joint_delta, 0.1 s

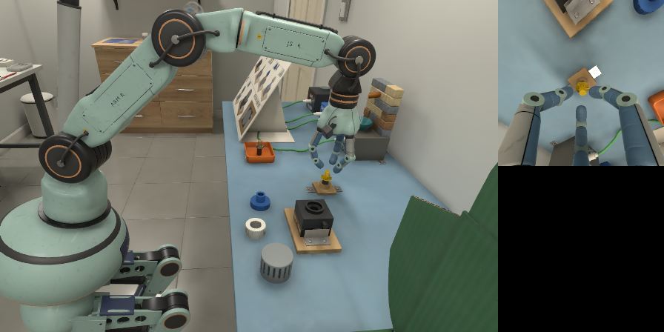R joints 22 27 60 5 81 -122, 561 -205 82, 0 -1 -100, -16 99 -1, 29, tips 0 -23 147, 20 11 146, -19 12 146. Torso joints 47. Base. Camera 148 -725 431, 31 81 -50, 94 -33 4

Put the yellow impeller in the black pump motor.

R499499506500495501498t500503500i498499500m501499500 B500500500
